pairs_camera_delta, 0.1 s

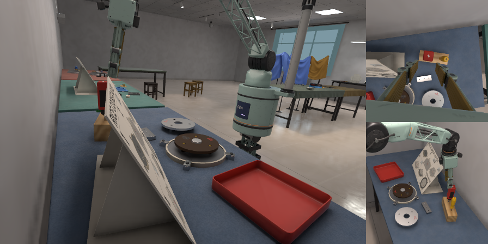R -262 -197 762, -24 94 26, -22 -31 92, 64. Camera 336, 8 -95 -30

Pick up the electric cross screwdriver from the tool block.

position x=-11 y=+25 z=+6 rotation rx=+0.6 ry=+0.7 rz=-1.9 grip=-4
